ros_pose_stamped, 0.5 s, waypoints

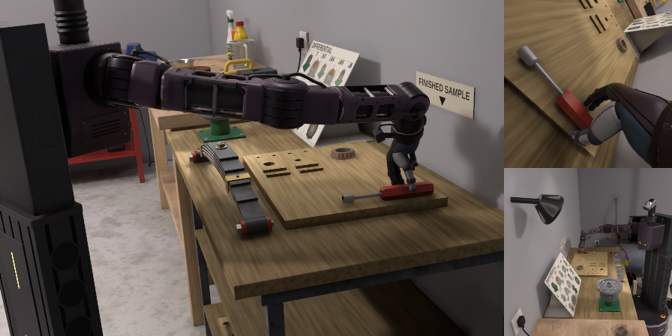R 501 -514 49, 1 -31 -95, 51 82 -26, 47, tips 13 10 105, 20 69 105, 5 69 106, -8 35 53, -18 32 48. Base. Camera -579 -1208 514, 64 70 -31, 72 -69 -7
pose: {position: {x: 0.5014, y: -0.5141, z: 0.0492}, orientation: {x: 0.259, y: 0.953, z: -0.150, w: 0.045}}
gripper: {position: 0.0469}
thumb: {thumb_x: 0.0133, thumb_y: 0.0099, thumb_z: 0.1046}
index: {index_x: 0.0199, index_y: 0.0694, index_z: 0.1053}
middle: {middle_x: 0.0049, middle_y: 0.0695, middle_z: 0.1058}
ring: {ring_x: -0.0082, ring_y: 0.0347, ring_z: 0.0534}
little: {little_x: -0.0177, little_y: 0.0323, little_z: 0.0484}
base: {forward: 0.0000, left: 0.0000, turn_left: 0.000}

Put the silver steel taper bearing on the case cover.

pose: {position: {x: 0.5014, y: -0.5144, z: 0.1073}, orientation: {x: 0.260, y: 0.953, z: -0.150, w: 0.045}}
gripper: {position: 0.0471}
thumb: {thumb_x: 0.0128, thumb_y: 0.0100, thumb_z: 0.1046}
index: {index_x: 0.0199, index_y: 0.0692, index_z: 0.1053}
middle: {middle_x: 0.0049, middle_y: 0.0685, middle_z: 0.1048}
ring: {ring_x: -0.0082, ring_y: 0.0340, ring_z: 0.0551}
little: {little_x: -0.0177, little_y: 0.0332, little_z: 0.0503}
base: {forward: 0.0000, left: -0.0001, turn_left: 0.000}
